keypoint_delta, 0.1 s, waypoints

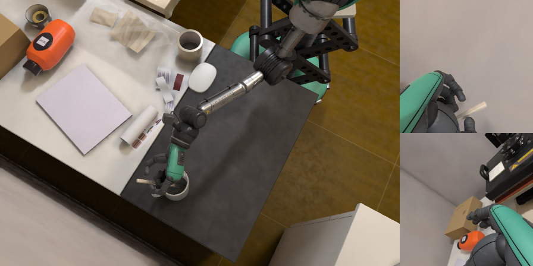R -118 804 899, -55 6 -83, -83 9 55, 96, tips 15 -12 123, 21 106 124, 4 106 125, -13 107 122, -28 104 102. L -135 960 170, -81 46 -36, -35 10 93, 16, tips 17 -25 107, 17 -69 108, 6 -43 73, -10 -40 62, -21 -40 57. Camera 1143, 1 95 31, 100 -1 0

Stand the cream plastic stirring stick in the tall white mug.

R500499500 L509496504496501509503499491t499507501i499491500m500500501r500500501l500500501
